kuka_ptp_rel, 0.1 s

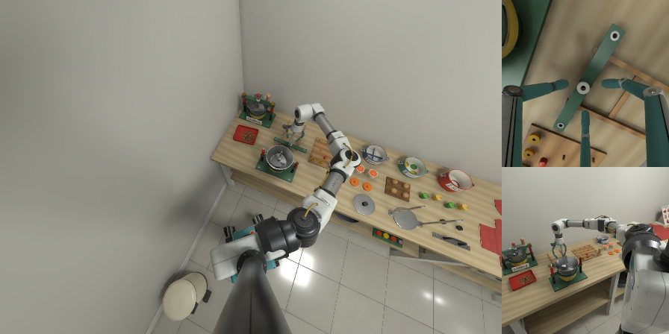R joints 67 63 -70 63 -99 84 -136, 571 -510 868, 0 0 -100, 70 -71 -1, 64, tips 0 -38 200, 33 19 200, -33 19 199. Torso joints 391. Camera 48 -30 1892, 38 -12 -92, -32 -95 0

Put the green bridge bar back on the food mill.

PTP_REL {A1 -0.75, A2 -0.41, A3 -0.12, A4 -0.63, A5 0.02, A6 -0.93, A7 -0.48}
GRIP(64.1)
